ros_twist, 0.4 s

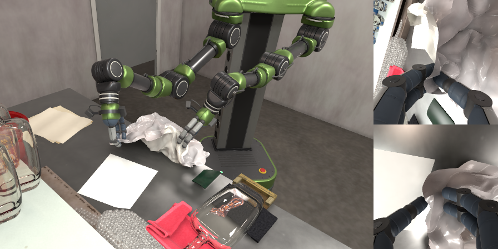R 584 -676 835, -8 15 -99, -99 10 10, 19, tips 0 -19 145, 12 17 147, -12 17 147. L 617 -457 846, 49 -65 -57, -62 20 -76, 0, tips 0 5 146, 12 -4 147, -12 -5 147. Camera 1350 -570 1403, -83 13 -55, 11 99 7

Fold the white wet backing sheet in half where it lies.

right_twist: {linear: {x: 0.000, y: 0.000, z: 0.000}, angular: {x: 0.00, y: 0.00, z: 0.00}}
right_gripper: {position: 0.006}
right_thumb: {thumb_x: 0.000, thumb_y: 0.011, thumb_z: 0.000}
right_index: {index_x: 0.000, index_y: -0.013, index_z: 0.000}
right_middle: {middle_x: 0.000, middle_y: -0.014, middle_z: 0.000}
left_twist: {linear: {x: 0.000, y: 0.000, z: 0.000}, angular: {x: 0.00, y: 0.00, z: 0.00}}
left_gripper: {position: 0.000}
left_thumb: {thumb_x: 0.000, thumb_y: 0.000, thumb_z: 0.000}
left_index: {index_x: 0.000, index_y: 0.000, index_z: 0.000}
left_middle: {middle_x: 0.000, middle_y: 0.000, middle_z: 0.000}
